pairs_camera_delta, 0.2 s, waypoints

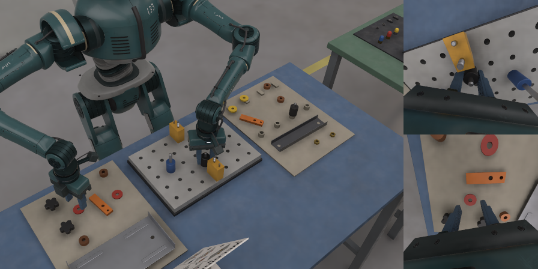R -371 196 1279, -3 69 72, 86 39 -34, 45. L 11 81 1398, -4 70 72, -99 8 -13, 29. Base. Camera 1971, 3 -69 -72

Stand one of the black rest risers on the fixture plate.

R: position x=+0 y=+0 z=+0 | L: position x=+0 y=+4 z=+4 rotation rx=-0.1 ry=+0.0 rz=+0.0 grip=-29 | base forward=+0 left=+0 turn_left=+0.0
